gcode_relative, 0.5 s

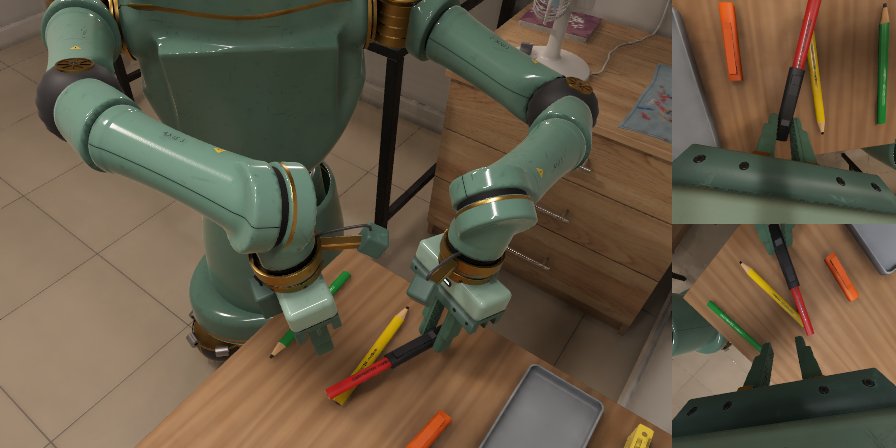R 645 60 105, -4 19 -98, 97 26 1, 32. L 628 211 47, 7 -17 -98, -91 -41 0, 18. Camera 1010 38 644, -70 8 -71, 11 99 1

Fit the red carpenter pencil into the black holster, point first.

T1 G91 G1 X1.1 Y-4.1 Z4.8
T2 G91 G1 X14.1 Y-1.1 Z-30.9 A-0.1 B-0.2 C5.3 S8.4
